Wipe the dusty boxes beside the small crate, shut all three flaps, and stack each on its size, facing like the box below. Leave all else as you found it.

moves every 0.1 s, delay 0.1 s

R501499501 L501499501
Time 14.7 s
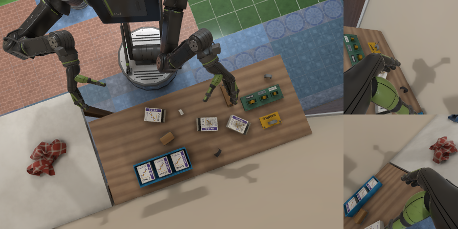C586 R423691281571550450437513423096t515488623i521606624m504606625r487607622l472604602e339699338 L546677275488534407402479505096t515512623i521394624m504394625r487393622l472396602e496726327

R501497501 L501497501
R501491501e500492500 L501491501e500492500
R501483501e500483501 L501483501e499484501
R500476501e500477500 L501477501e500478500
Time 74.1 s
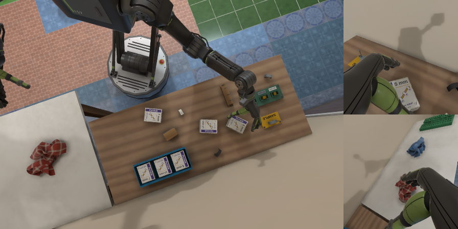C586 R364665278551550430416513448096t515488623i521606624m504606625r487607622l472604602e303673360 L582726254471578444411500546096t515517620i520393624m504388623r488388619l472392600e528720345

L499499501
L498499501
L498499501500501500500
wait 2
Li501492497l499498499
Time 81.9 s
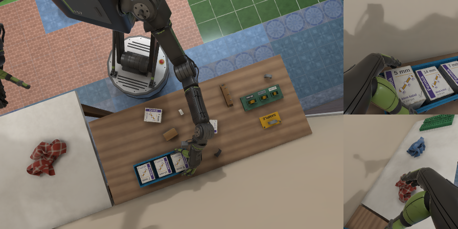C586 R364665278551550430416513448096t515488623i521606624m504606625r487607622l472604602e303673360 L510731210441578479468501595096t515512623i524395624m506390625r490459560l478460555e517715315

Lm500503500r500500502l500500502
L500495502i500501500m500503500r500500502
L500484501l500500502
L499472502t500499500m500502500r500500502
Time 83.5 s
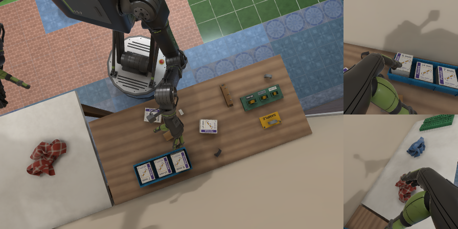C586 R364665278551550430416513448096t515488623i521606624m504606625r487607622l472604602e303673360 L492713241465579450418501558096t515511623i523399626m506395625r490459566l478460559e504729332

L480507532502483500500
L480508532502483500500
L480509532502482499500
L480511532502482499500e476507512
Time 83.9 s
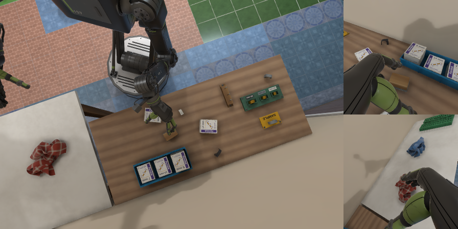C586 R364665278551550430416513448096t515488623i521606624m504606625r487607622l472604602e303673360 L484716254480580444406500534096t515511623i523399626m506395625r490459566l478460559e493734338

L480512531501482500500e477506513
L482514528501484500500e479505515
L487518520501489500500
L493519511501495500500
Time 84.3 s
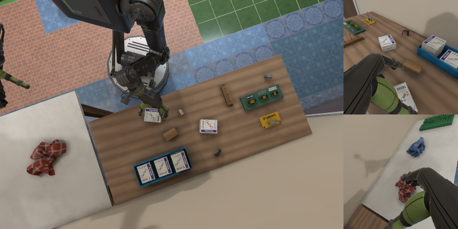C586 R363665278551550430416513448096t515488623i521606624m504606625r487607622l472604602e303673360 L478721265492580441401500513096t515511623i523399626m506395625r490459566l478460559e486736343

L498511505501498500500
L500503501
L501500500
hold
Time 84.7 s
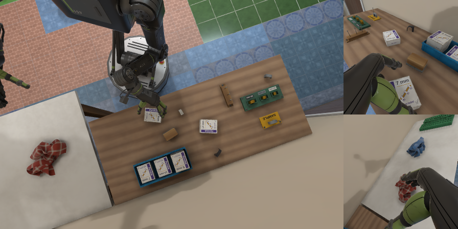C586 R363665278551550430416513448096t515488623i521606624m504606625r487607622l472604602e303673360 L477725266494581441400500510096t515511623i523399626m506395625r490459566l478460559e484737347

hold
hold
L502500501
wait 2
L501509500t500498501i500498499m500502500
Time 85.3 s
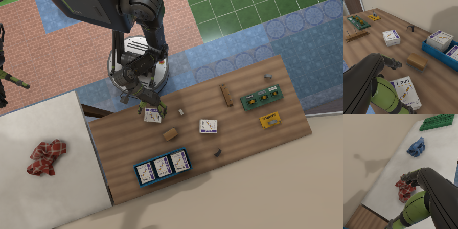C586 R363665278551550430416513448096t515488623i521606624m504606625r487607622l472604602e303673360 L477726266494581441400500510096t515511623i523399626m506395625r490459566l478460559e485737348

L501520499
L501526499
L501526500t500493501i501500499m500505500e508500515
L501521501i501500499m500505500
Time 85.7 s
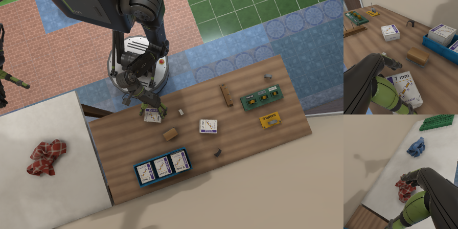C586 R363665278551550430416513448096t515488623i521606624m504606625r487607622l472604602e303673360 L477736266494581442400500510093t515508624i523402627m506398625r490459566l478460559e487737354

L501514501i501499499m500505500
L501507501t500497499i500494498m500505500
Lt500501500i500492498m500505500
Lm500505500
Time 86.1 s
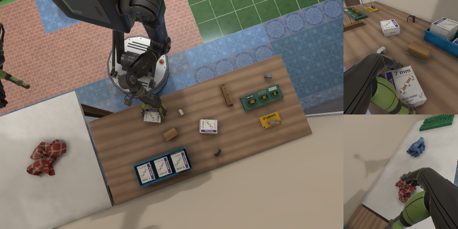C586 R363665278551550430416513448096t515488623i521606624m504606625r487607622l472604602e303673360 L477740266494581441400500510085t515503624i524401627m506405625r490459566l478460559e488737356

Lm500505500
Lm500501500
Lt500494501i500501500m500501500
Lt500488501i500504501m500503500r500500498l500500498
Lt500485502i499506502m500506500r500500497l501500497
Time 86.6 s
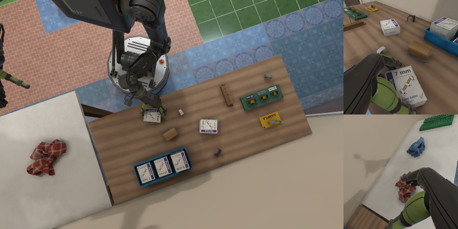C586 R363665278551550430416513448096t515488623i521606624m504606625r487607622l472604602e303673360 L477740266494581441401500510086t515504625i524399626m506406625r490459566l478460559e488737356

Lt500489501m500508500
Lt500489501i500501500m500509500r500500497l501499498
L500497501m500510500r500500497l500500498
L500487500t499490501l500500498
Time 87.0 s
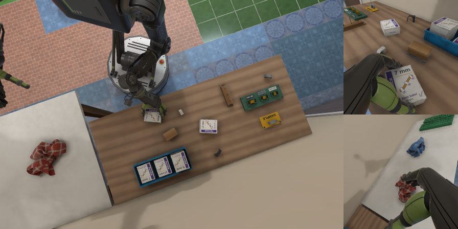C586 R363665278551550430416513448096t515488623i521606624m504606625r487607622l472604602e303673360 L477740266494581441401500510081t516500625i523402627m506406625r490459562l479460556e488737356

L501475500r500500497l500500498
L501463497500501500500e496499475
L501459493500504500500r500499497l500499498e497497467
L502464482500509500500e501496465
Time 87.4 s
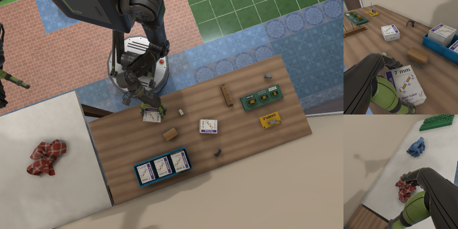C586 R363665278551550430416513448096t515488623i521606624m504606625r487607622l472604602e303673360 L477730265493581442401500511081t515500625i524403627m506406625r490459559l479460554e486737350

L504473472500514500500e507494467
L505482466500517500500r499499499l500499498e512493472
L505487465500518500500e514492477
L504491465499518500500e515492480
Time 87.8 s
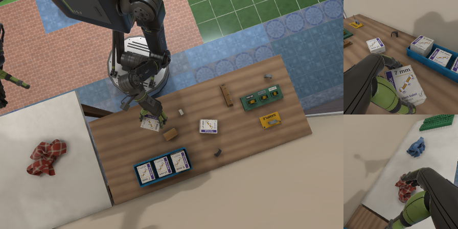C586 R363665278551550430416513448096t515488623i521606624m504606625r487607622l472604602e303673360 L478718255483581444404500529081t515500625i524403627m506406625r490458557l478459552e488734336

L504492465499518500500r500499499e516491481
L504493464499518500500e516490480
L504494464500518501500e515489481
L504496464500518501500e515488481
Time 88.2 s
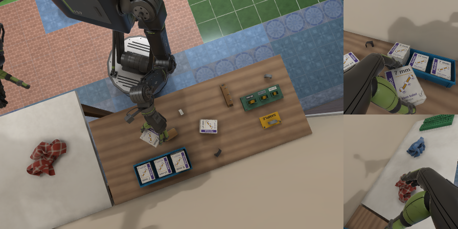C586 R363665278551550430416513448096t515488623i521606624m504606625r487607622l472604602e303673360 L478715239469581451416500554081t515500625i524403627m506406625r490457556l478458551e495730327

L504497464499518500500e515487481
L503498464499518500500e514486481
L503499464499517500500
L503500464499517500500
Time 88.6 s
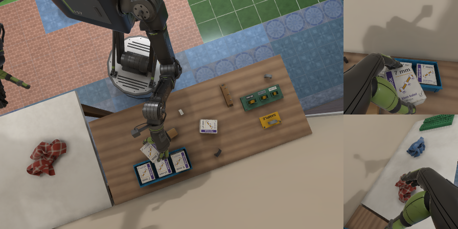C586 R364665278551550430416513448096t515488623i521606624m504606625r487607622l472604602e303673360 L479714221455581463436500577081t515500625i524403627m506406625r490457556l478458550e502722315

L503501464499518500500
L503503464500518500500
L503505466500516501500
L502509474499512501500
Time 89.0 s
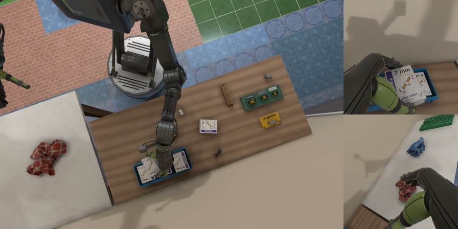C586 R364665278551550430416513448096t515488623i521606624m504606625r487607622l472604602e303673360 L480715206447582476459500591081t515500625i524403627m506406625r490457556l478458550e505713305

L501513485499508500500
L500510494
hold
hold
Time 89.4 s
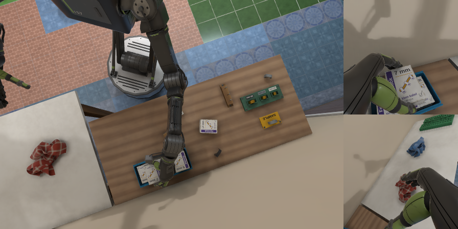C586 R364665278551550430416513448096t515488623i521606624m504606625r487607622l472604602e303673360 L480719200445581481468501595081t515500625i524403627m506406625r490457556l478458550e505711303

hold
hold
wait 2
L499499501
hold
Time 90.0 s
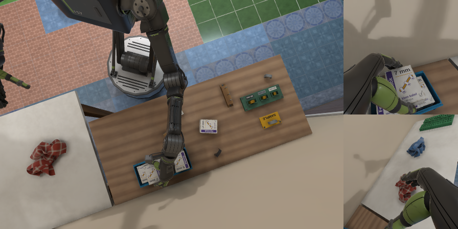C586 R364665278551550430416513448096t515488623i521606624m504606625r487607622l472604602e303673360 L480719200445581481468501595081t515500625i524403627m506406625r490457556l478458550e504711303

hold
hold
L490499497
L480501493
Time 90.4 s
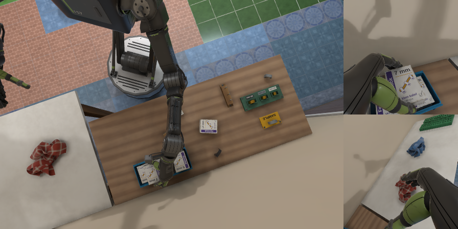C586 R364665278551550430416513448096t515488623i521606624m504606625r487607622l472604602e303673360 L478719199445581481468501595081t515500625i524403627m506406625r490457556l478458550e503711302

L475505492
L476509492
L485517495t498491501
L495522499
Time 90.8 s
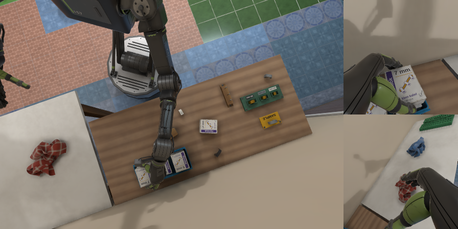C586 R363665278551550430416513448096t515488623i521606624m504606625r487607622l472604602e303673360 L469724195445581481468501595081t515500625i524403627m506406625r490457556l478458550e497711300

L500520502
L501512502t500493501m501507500
L501506501t500498500m500502500
Lt500501500i500499500m500499500
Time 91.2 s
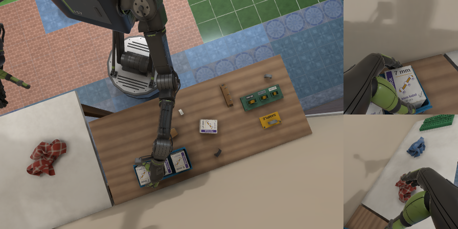C586 R364665278551550430416513448096t515488623i521606624m504606625r487607622l472604602e303673360 L469730196445581481468501595082t514501625i524403627m506406626r490457556l478458550e497713302

Lt500503500i500497499m500497500
L500499501t500504500i500496499m500495500
Lt501508499i500495499m500488500r500500503l500502504
Li500495499m500491500r500501504l500501503
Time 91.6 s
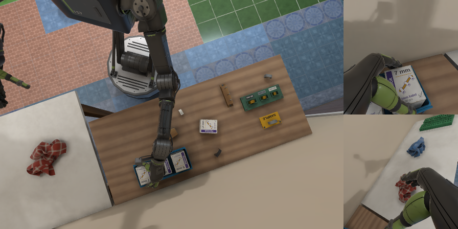C586 R364665278551550430416513448096t515488623i521606624m504606625r487607622l472604602e303673360 L469731195445581481468501595093t514507625i524398626m506399626r490457557l478459551e497713302

Lt501505499i500497499m500493500r500502507l501502506
L500497501m500500499r500501504l501501503
L500486501m500501500r500499503
L500472501m500502500r500500502l500500502
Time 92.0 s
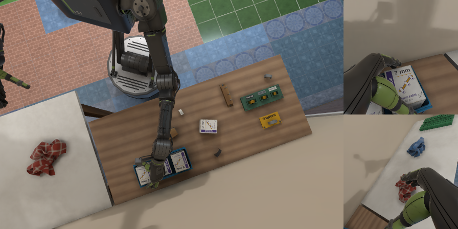C586 R364665278551550430416513448096t515488623i521606624m504606625r487607622l472604602e303673360 L469729195445581481468501595096t515512623i524395625m506394625r490459563l479461556e497712301

L502461502499501498500r500500502
L505458505500504497500
L512467509500509494500r500501501l500500502
L518481513500513491500r500501501
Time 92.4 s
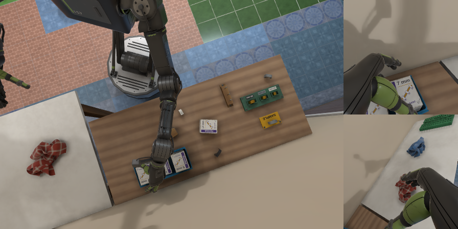C586 R363665278551550430416513448096t515488623i521606624m504606625r487607622l472604602e303673360 L472713197448584484474503597096t515511623i524395625m506395625r490459565l478461558e500707298

L521491515500515490500l501500501
L520495515500515490500r500500501
L520497516500516490500
L520498516501515490500
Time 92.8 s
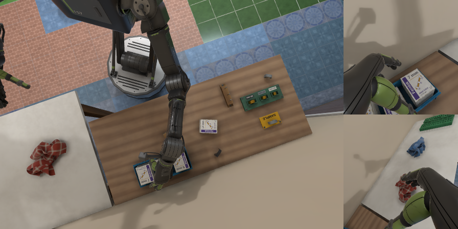C586 R364665278551550430416513448096t515488623i521606624m504606625r487607622l472604602e303673360 L480712203458590493494505600096t515511623i524395625m506395625r490460566l479461560e507704298

L520498515501515489500
L519497515500515489500
L519497516499515490500
L520498517498516490500
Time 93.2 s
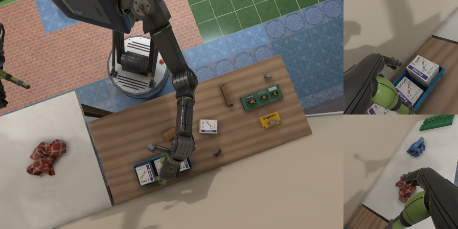C586 R364665278551550430416513448096t515488623i521606624m504606625r487607622l472604602e303673360 L490711211475597502520504598096t515511623i524395625m506395625r490459566l479461560e517700300

L520499517498516490500
L520499517497515491500
L520500517496515491500
L519501517495515491500
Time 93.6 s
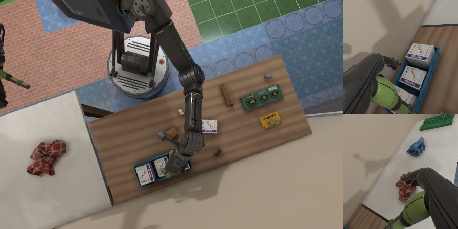C586 R364665278551550430416513448096t515488623i521606624m504606625r487607622l472604602e303673360 L499712217488599502540503591096t515511623i524395625m506395625r490459566l479461560e522699303

L519501517494515491500
L520500517494515491500
L520500517494515492500
L519501518494515492500
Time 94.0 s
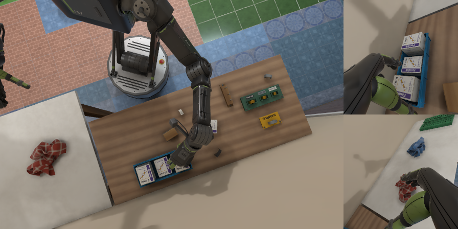C586 R364665278551550430416513448096t515488623i521606624m504606625r487607622l472604602e303673360 L509713224502600493563504578096t515511623i524395625m506395625r490459566l479461560e532698311

L519502518494515492500
L520502518493515492500
L521502518493515493500
L521503518492515494500
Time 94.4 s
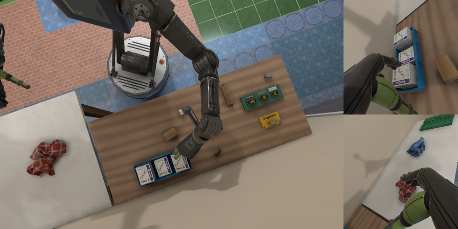C586 R364665278551550430416513448096t515488623i521606624m504606625r487607622l472604602e303673360 L517714230510598483578503563096t515511623i524395625m506395625r490459566l479461560e537698318

L520503518491515494500
L520504519491515494500
L521504518491515496500
L521505518491516497500
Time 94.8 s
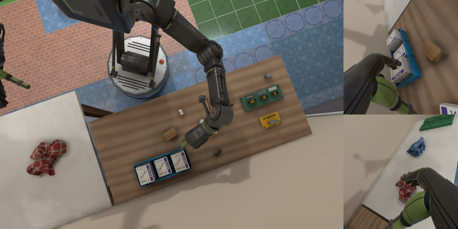C586 R364665278551550430416513448096t515488623i521606624m504606625r487607622l472604602e303673360 L527716237513593467590503543096t515511623i524395625m506395625r490459566l479461560e542699328

L521505518490515496500
L521505518490515496500
L522505518490515497500
L522505518490515497500
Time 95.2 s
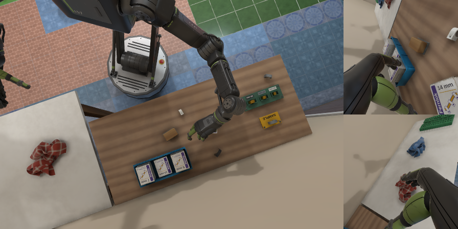C586 R364665278551550430416513448096t515488623i521606624m504606625r487607622l472604602e303673360 L537719245506586449598504518096t515511623i524395625m506395625r490459566l479461560e543703337

L521506518490515496500
L519509517491514496500
L514514512494510497500
L508516507496506498500
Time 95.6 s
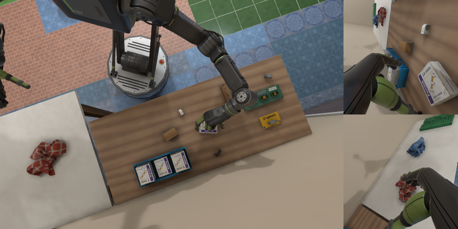C586 R364665278551550430416513448096t515488623i521606624m504606625r487607622l472604602e303673360 L545722250499579438600501500096t515511623i524395625m506395625r490459566l479461560e543705341

L503511504498503499500
hold
hold
hold
hold
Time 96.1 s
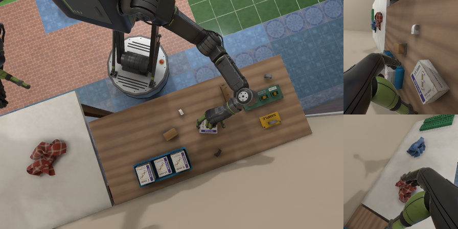C586 R364665278551550430416513448096t515488623i521606624m504606625r487607622l472604602e303673360 L546726251497577436600500496096t515511623i524395625m506395625r490459566l479461560e542706342

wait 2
L499498500
hold
L499498501
hold
L500500501t500497501i500501501
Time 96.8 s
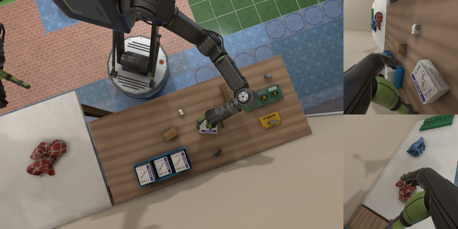C586 R364665278551550430416513448096t515488623i521606624m504606625r487607622l472604602e303673360 L546726251497577436600500496096t515511623i524395625m506395625r490459566l479461560e542706342

L499509500t500493502i500504501m500502500r500500499l500500499
L498519500t500498501i500502501r500501500l500501500
L499524500t500501500m500502500l500500501
L499524501t500497500i500500499m500505500r500500501l500500501
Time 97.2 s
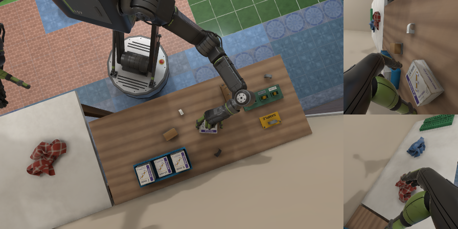C586 R364665278551550430416513448096t515488623i521606624m504606625r487607622l472604602e303673360 L546733251497577437600500496095t515508624i524400626m506397625r490460566l479461560e540708342

L499521501i500501499
L500514501t500496500i500501499m500505500
L500506501t500501500i501494498m500505500
Lm500505500
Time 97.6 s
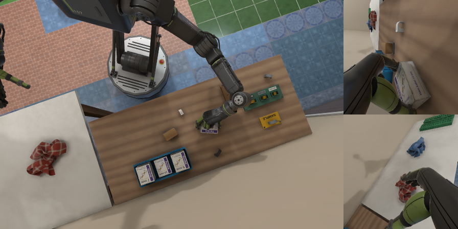C586 R364665278551550430416513448096t515488623i521606624m504606625r487607622l472604602e303673360 L546740251497577436600500496089t515506624i523402627m506402625r490460566l479461560e539710342

L499501501m500505500
L499500501m500505500
Lt500499500m500505500
Lm500505500
Lt501495501i500498499m500501500r500500499l500500499
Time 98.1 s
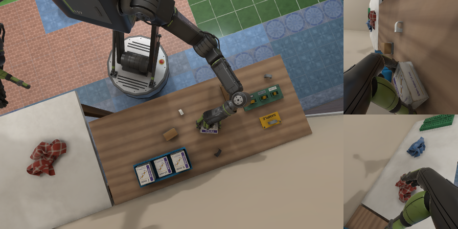C586 R364665278551550430416513448096t515488623i521606624m504606625r487607622l472604602e303673360 L546740251497577437600500496088t514508624i524400626m506409625r490460566l479461560e539710342

Lt501490502i500501500m500502500r500500497l500500498
Lt501485503i500502501m500505500l501500497
Lr500500497
L499497501i500502500m500507499r500500497l501499497
L499486501i500503501m500509499r500500497
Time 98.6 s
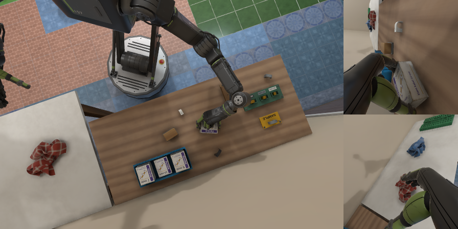C586 R364665278551550430416513448096t515488623i521606624m504606625r487607622l472604602e303673360 L546740251497577437600500496084t515503625i523401626m506408626r490460563l479461557e539710342

L499472500t500490501i500503501m500510499r500500497l500500498
L497460498500498500500r500500497l500500498
L494456496500495500500
L488465492500489500500r500499497l500499498
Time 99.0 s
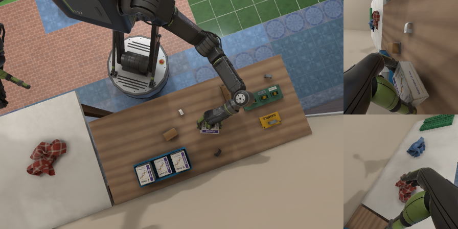C586 R364665278551550430416513448096t515488623i521606624m504606625r487607622l472604602e303673360 L546730251498577437600500497084t515503625i523401626m506408625r490460560l479460554e541707342

L482476487500484500500
L479486484500482501500
L478491483499481500500t499489502r499499499l500499498
L478493484500481500500
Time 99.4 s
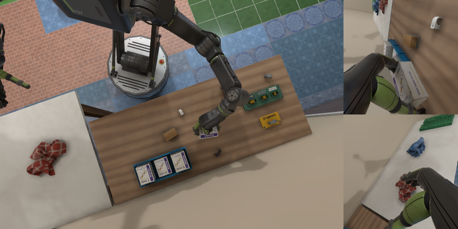C586 R364665278551550430416513448096t515488623i521606624m504606625r487607622l472604602e303673360 L539719244514578439598500522084t515504625i523401627m506408625r490459557l479459552e539709342

L479492484500482500500
L479493484499482500500m500508499r500498499
L479494484499481500500
L479494484500481501500
